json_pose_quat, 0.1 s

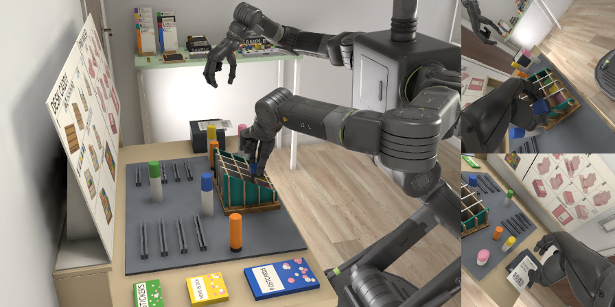R 453 -303 240, -1 0 -100, 96 26 -1, 40, tips 15 19 124, 24 74 126, 6 74 125, -10 40 66, -22 39 60. L 435 99 135, 17 0 -99, 5 100 1, 27, tips 15 -26 124, 24 -68 125, 6 -68 125, -10 -42 56, -22 -42 51. Base. Camera 693 1106 676, -17 -88 -44, -98 19 -2
{"right": {"position": [0.453, -0.303, 0.240], "rotation": [0.002, -0.607, -0.795, 0.002], "gripper": 0.040, "thumb": [0.015, 0.019, 0.124], "index": [0.024, 0.074, 0.126], "middle": [0.006, 0.074, 0.125], "ring": [-0.010, 0.040, 0.066], "little": [-0.022, 0.039, 0.060]}, "left": {"position": [0.435, 0.099, 0.135], "rotation": [0.086, 0.027, 0.996, 0.001], "gripper": 0.027, "thumb": [0.015, -0.026, 0.124], "index": [0.024, -0.068, 0.125], "middle": [0.006, -0.068, 0.125], "ring": [-0.010, -0.042, 0.056], "little": [-0.022, -0.042, 0.051]}, "base": [0.000, 0.000, 0.000]}

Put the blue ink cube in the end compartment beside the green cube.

{"right": {"position": [0.453, -0.304, 0.240], "gripper": 0.041, "thumb": [0.015, 0.019, 0.125], "index": [0.024, 0.074, 0.125], "ring": [-0.010, 0.040, 0.065], "little": [-0.021, 0.039, 0.060]}, "left": {"position": [0.426, 0.040, 0.135], "rotation": [0.087, 0.011, 0.996, -0.002], "gripper": 0.013, "thumb": [0.017, -0.047, 0.117], "index": [0.022, -0.057, 0.122], "middle": [0.005, -0.057, 0.121], "little": [-0.021, -0.041, 0.052]}}
